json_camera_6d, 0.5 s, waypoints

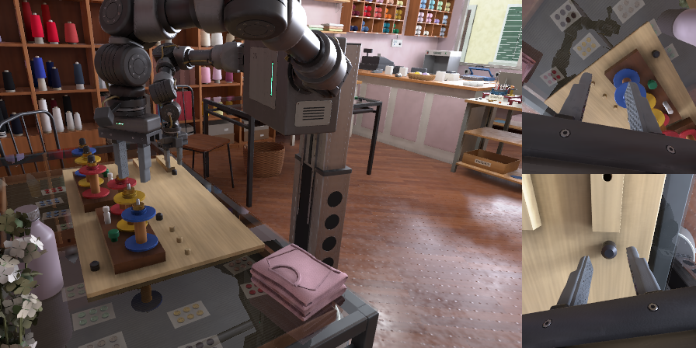R -349 -43 1436, -4 93 36, 70 -23 67, 42. L -253 -1 717, -4 93 36, -94 -16 31, 42. Base. Camera 548, 4 -93 -36
{"right": {"position": [-0.349, -0.043, 1.436], "rotation": [-0.709, -0.281, 0.647, 0.704, -0.234, 0.671], "gripper": 0.042}, "left": {"position": [-0.253, -0.001, 0.717], "rotation": [-0.348, 0.326, -0.879, -0.937, -0.156, 0.313], "gripper": 0.042}, "base": [0.000, 0.000, 0.000]}

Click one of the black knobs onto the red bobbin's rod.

{"right": {"position": [-0.349, -0.011, 1.448], "rotation": [-0.715, -0.274, 0.643, 0.698, -0.232, 0.677], "gripper": 0.042}, "left": {"position": [-0.250, 0.000, 0.715], "rotation": [-0.342, 0.327, -0.881, -0.939, -0.154, 0.307], "gripper": 0.042}, "base": [0.000, 0.000, 0.000]}
